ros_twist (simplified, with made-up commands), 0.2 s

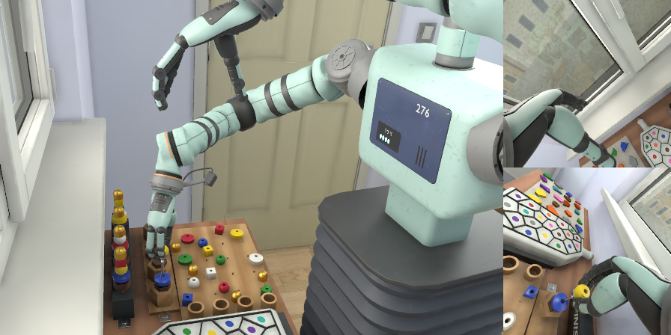R 485 -147 138, 0 0 -100, 59 80 0, 18, tips 13 23 104, 20 54 105, 5 54 105. L 482 83 530, 0 0 -100, -100 0 0, 81, tips 13 10 103, 18 -89 104, 3 -90 105. Base. Camera 637 590 705, -36 -82 -45, -93 37 8

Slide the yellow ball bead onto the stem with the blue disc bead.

right_twist: {linear: {x: -0.001, y: -0.002, z: -0.034}, angular: {x: 0.00, y: 0.00, z: 0.00}}
right_gripper: {position: 0.003}
right_thumb: {thumb_x: 0.000, thumb_y: 0.000, thumb_z: 0.000}
right_index: {index_x: 0.000, index_y: 0.000, index_z: 0.000}
right_middle: {middle_x: 0.000, middle_y: 0.000, middle_z: 0.000}
left_twist: {linear: {x: 0.000, y: 0.000, z: 0.000}, angular: {x: 0.00, y: 0.00, z: 0.00}}
left_gripper: {position: 0.081}
left_thumb: {thumb_x: 0.000, thumb_y: 0.000, thumb_z: 0.000}
left_index: {index_x: 0.000, index_y: 0.000, index_z: 0.000}
left_middle: {middle_x: 0.000, middle_y: 0.000, middle_z: 0.000}
cmd_vel: {linear: {x: 0.000, y: 0.000}, angular: {z: 0.00}}
